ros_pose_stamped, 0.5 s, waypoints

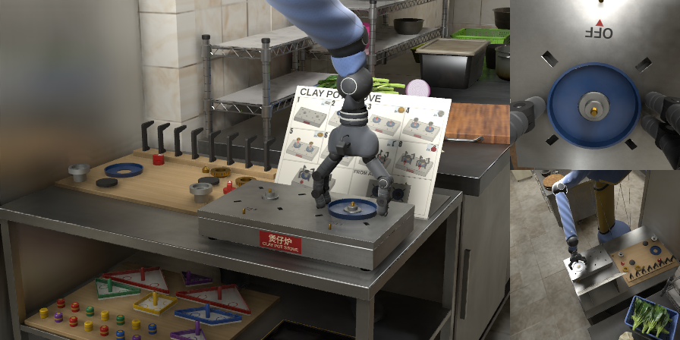R 312 -1053 874, -1 0 -100, 46 89 0, 116, tips 0 -70 176, 15 68 178, -15 68 178. Base. Camera -1323 -909 1450, 96 4 -29, 4 -100 -2
pose: {position: {x: 0.3123, y: -1.0529, z: 0.8740}, orientation: {x: -0.238, y: -0.971, z: 0.000, w: 0.004}}
gripper: {position: 0.1157}
thumb: {thumb_x: 0.0000, thumb_y: -0.0702, thumb_z: 0.1762}
index: {index_x: 0.0152, index_y: 0.0679, index_z: 0.1781}
middle: {middle_x: -0.0152, middle_y: 0.0681, middle_z: 0.1779}
base: {forward: 0.0000, left: 0.0000, turn_left: 0.000}

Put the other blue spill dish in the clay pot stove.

pose: {position: {x: 0.3329, y: -1.0277, z: 0.9066}, orientation: {x: -0.238, y: -0.971, z: 0.000, w: 0.004}}
gripper: {position: 0.1184}
thumb: {thumb_x: 0.0000, thumb_y: -0.0711, thumb_z: 0.1762}
index: {index_x: 0.0152, index_y: 0.0693, index_z: 0.1781}
middle: {middle_x: -0.0152, middle_y: 0.0701, middle_z: 0.1779}
base: {forward: 0.0000, left: 0.0000, turn_left: 0.001}
